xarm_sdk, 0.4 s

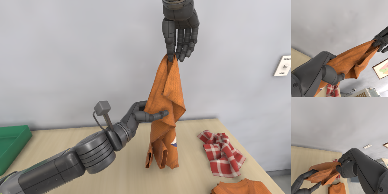R 501 -122 497, 0 0 -100, 86 -51 0, 0, tips 16 46 122, 19 60 126, 4 53 125, -13 50 122, -27 52 110. L 476 -100 341, 14 -99 -1, -99 -14 0, 20, tips 15 -29 124, 21 -65 125, 4 -64 125, -12 -65 121, -27 -67 109. Base. Head -6 26. Camera 112 -9 592, 87 -9 -49, -10 -99 1
right.set_servo_cartesian([501.3, -121.5, 497.2, 179.9, 0.1, 59.4])
right.set_gripper_position(0)
right.move_thumb(16.5, 45.6, 121.8)
right.move_index(19.3, 59.6, 126.0)
right.move_middle(3.7, 53.5, 124.6)
right.move_ring(-12.6, 49.9, 121.9)
right.move_little(-27.3, 52.1, 109.5)
left.set_servo_cartesian([476.5, -100.1, 340.9, 154.2, -89.6, -56.0])
left.set_gripper_position(180)
left.move_thumb(15.1, -29.1, 124.4)
left.move_index(21.0, -64.5, 125.1)
left.move_middle(4.1, -64.5, 125.1)
left.move_ring(-12.3, -64.7, 121.3)
left.move_little(-27.2, -67.0, 109.3)
base.move(0.0, 0.0, 0.0)
head.move(-5.8, 25.8)

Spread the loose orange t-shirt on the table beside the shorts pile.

right.set_servo_cartesian([501.3, -121.5, 497.4, 179.8, 0.1, 59.4])
right.set_gripper_position(5)
right.move_thumb(18.6, 67.3, 110.7)
right.move_index(19.6, 39.6, 118.0)
right.move_middle(4.4, 47.0, 121.3)
right.move_little(-27.2, 52.0, 109.5)
left.set_servo_cartesian([476.6, -100.2, 340.7, 152.6, -89.6, -54.4])
left.set_gripper_position(182)
left.move_thumb(15.0, -28.7, 124.6)
left.move_index(21.0, -64.7, 125.0)
left.move_middle(4.1, -64.6, 124.8)
left.move_ring(-12.2, -64.2, 121.8)
left.move_little(-27.1, -67.1, 109.3)
base.move(0.1, 0.0, 0.0)
